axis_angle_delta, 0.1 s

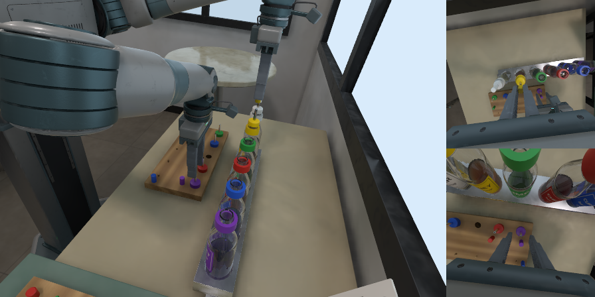R 494 39 93, 0 0 -100, 15 -99 0, 46. L 613 164 307, 0 0 -100, 15 -99 0, 15. Base. Camera 735 -447 559, -26 77 -59, 92 38 9

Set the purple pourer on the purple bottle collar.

right position: 0.1 0.0 -0.7; rotation: 0.38 -0.58 0.72 0.1
left position: 0.0 0.0 -0.3; gripper: 0.0
base: 0.0 0.0 0.0
